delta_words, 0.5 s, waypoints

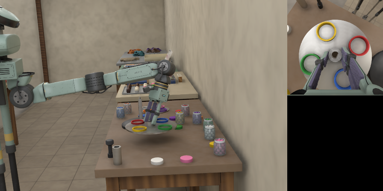R 13 438 1595, -33 93 -18, -48 0 88, 37. Base. Camera 539, -1 20 98, 100 5 0

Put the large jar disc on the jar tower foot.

R left 23 up 38 away 45 cw 37 close 37
